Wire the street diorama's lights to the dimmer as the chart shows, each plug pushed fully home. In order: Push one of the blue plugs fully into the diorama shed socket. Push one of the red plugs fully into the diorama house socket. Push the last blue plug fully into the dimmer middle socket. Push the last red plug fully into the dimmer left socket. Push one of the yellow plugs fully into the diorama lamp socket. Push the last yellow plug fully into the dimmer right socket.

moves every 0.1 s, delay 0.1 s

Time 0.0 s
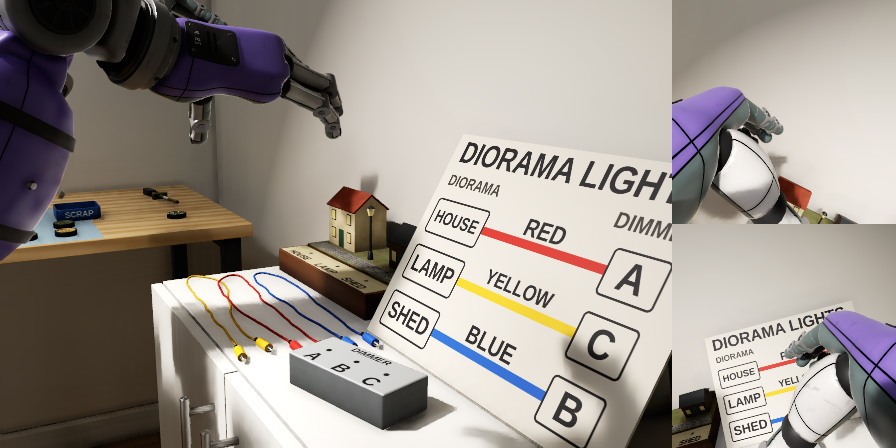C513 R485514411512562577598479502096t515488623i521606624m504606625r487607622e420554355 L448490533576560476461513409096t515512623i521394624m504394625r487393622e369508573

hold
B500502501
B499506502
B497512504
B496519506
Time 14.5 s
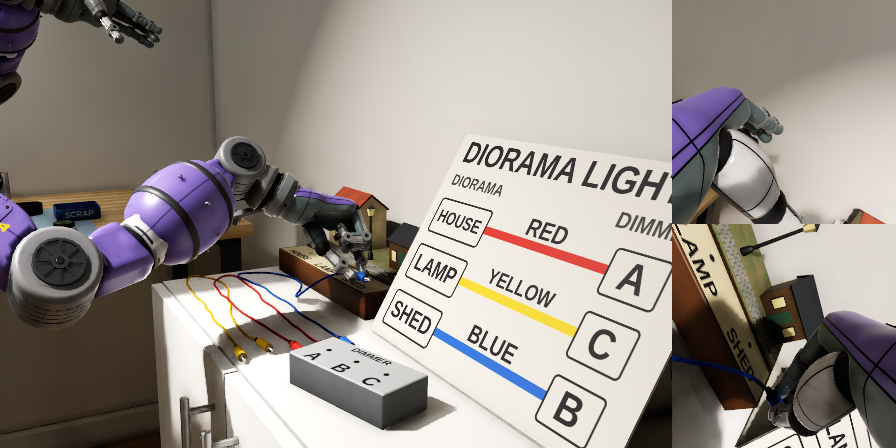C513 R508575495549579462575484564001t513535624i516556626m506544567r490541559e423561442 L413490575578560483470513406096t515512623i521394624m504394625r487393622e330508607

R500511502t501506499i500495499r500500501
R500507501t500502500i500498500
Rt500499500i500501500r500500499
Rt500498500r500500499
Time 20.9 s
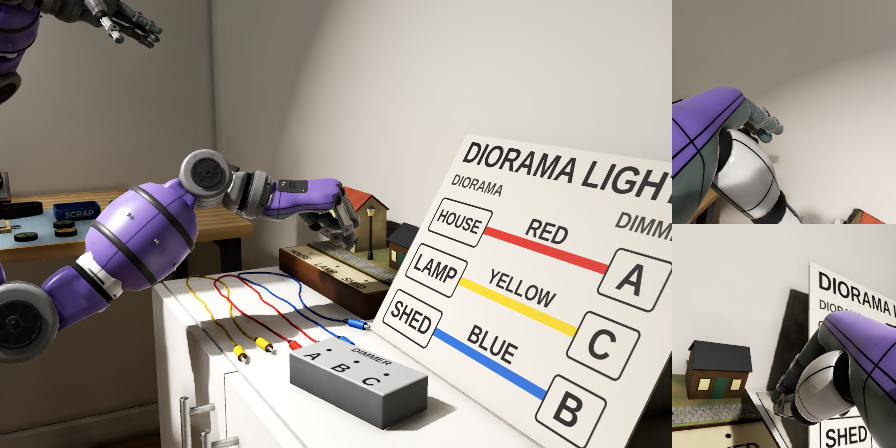C513 R506564499555578529583448481000t511543624i517550625m507545564r490543557e405577452 L414490575578560483470513406096t515512623i521394624m504394625r487393622e330508607

R501501502515509503500t505513496i502488495e499501506
R502501502516509503500t506521491i504479490e500500503
R502501501516509502500t506521492i504480491m500500499r500500499e500499502
R502503502516510503500t505519492e500499502
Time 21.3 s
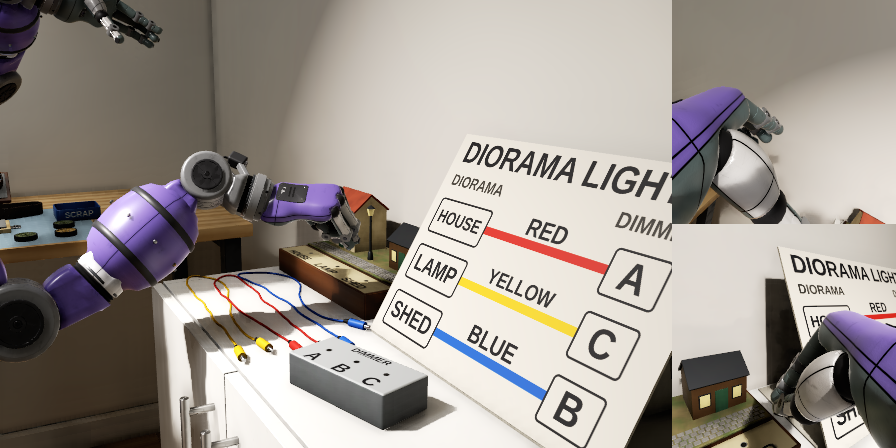C513 R507564500556573540582460459000t511543624i517550625m507545565r490543558e404578456 L414490575578560483470513406096t515512623i521394624m504394625r487393622e330508607

R502504502516509503500e501499502
R502503503516509503500t506517493i503483492e501499502
R502504503516509503500i503483493e501499503
R503504503515509502500i503482492e501499503
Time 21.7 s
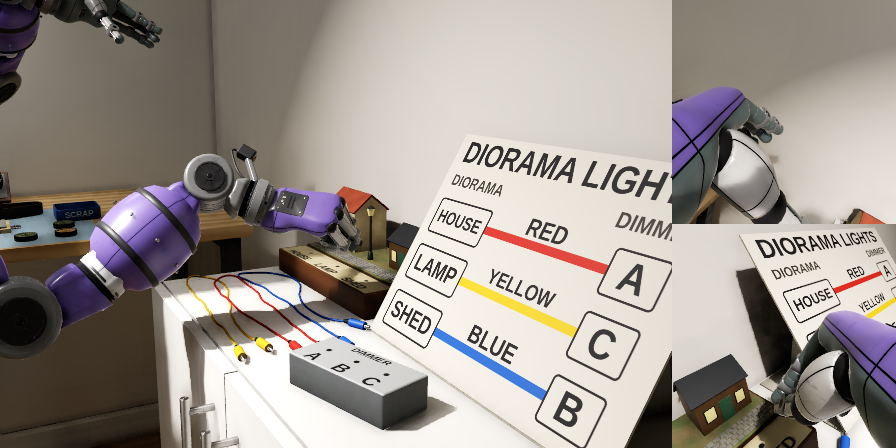C513 R508565501559565548576475440000t510543624i518549625m507545564r490543556e405578457 L414490575578560483470513406096t515512623i521394624m504394625r487393622e330508607

R503506503516509503500t507518493e502499503
R503506503516509503500t505502500i500498499m500500502r500499502e502498503
R504506504515509502500t505504499i500496498m500499504r500499504e503498502
R503504503509506501500t506517493i502483492r500499504
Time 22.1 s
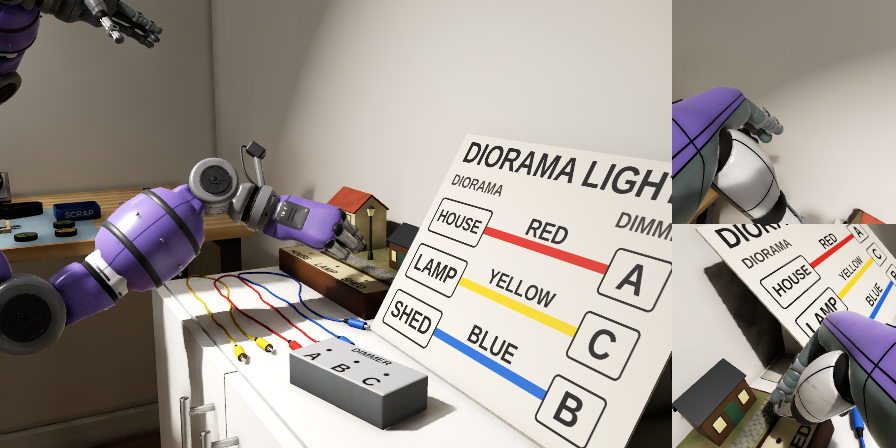C513 R509567502563556554568494427000t511542624i518551625m507545565r490542558e405577458 L414490575578560483470513406096t515512623i521394624m504394625r487393622e330508607

Rt506522491i504478490m500500501r500500501
R500500500m500500497r500501498
Ri503480490
Rt508518493i504483492m500500497r500501497
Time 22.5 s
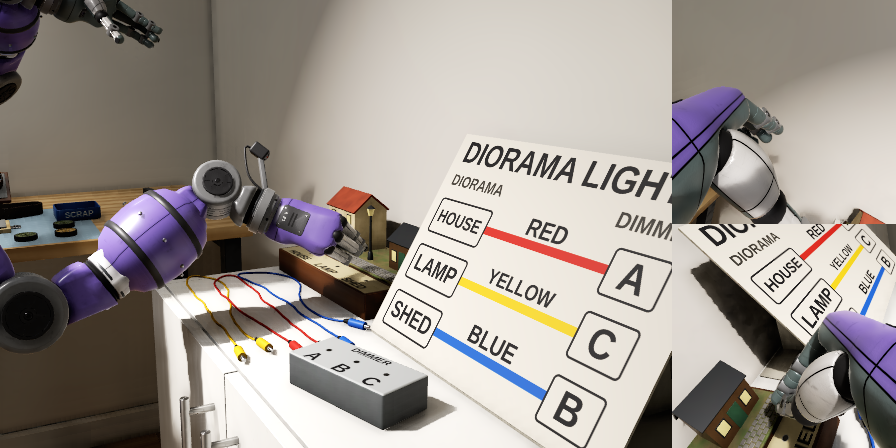C513 R510568503565553555565498424000t509544623i517548625m507544566r490542559e406577458 L414490575578560483470513406096t515512623i521394624m504394625r487393622e330508607

Ri503484492m500501499
Rt508519492i503482491m500501499
Rt508520492
R499499499500499500500i503482491
R496497496495496500500t507511495i501490495m500499502r500499502
